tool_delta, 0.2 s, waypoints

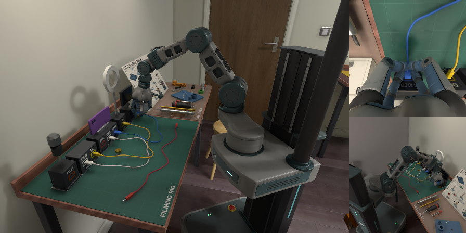R -188 514 1042, -20 98 5, -85 -15 -50, 12, tips 0 -8 153, 10 0 153, 0 23 158, -23 0 159. Base. Camera 1361, 0 46 89, 100 0 0

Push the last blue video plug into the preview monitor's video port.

R502498500501501499488t500494500i499500496m500485490r515500490 B500500500
